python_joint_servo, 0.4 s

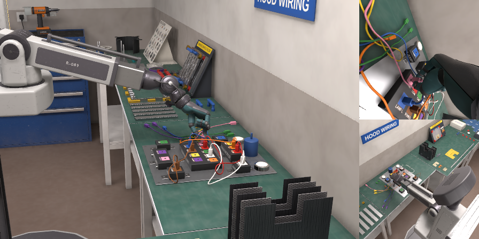R joints 5 74 79 -26 -35 -5, 701 -111 59, 4 -47 -88, 99 12 -2, 0, tips 14 37 122, 16 61 122, 7 33 74, -8 29 67, -17 31 60. Torso joints 698. Base. Camera 371 -1678 678, 15 93 -33, 99 -15 0
arm.servo_j([0.082, 1.293, 0.079, -0.457, -0.607, -0.092])
arm.gripper.move(0.000)
arm.move_thumb(0.014, 0.037, 0.122)
arm.move_index(0.016, 0.061, 0.122)
arm.move_middle(0.007, 0.033, 0.074)
arm.move_ring(-0.008, 0.029, 0.067)
arm.move_little(-0.017, 0.031, 0.060)
torso.move(0.698)
base.move(0.000, 0.000, 0.000)

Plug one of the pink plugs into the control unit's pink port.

arm.servo_j([0.145, 1.317, 0.085, -0.140, -0.639, -0.299])
arm.move_thumb(0.016, 0.045, 0.120)
arm.move_index(0.017, 0.054, 0.121)
arm.move_middle(0.007, 0.033, 0.075)
arm.move_ring(-0.008, 0.029, 0.066)
arm.move_little(-0.016, 0.031, 0.060)
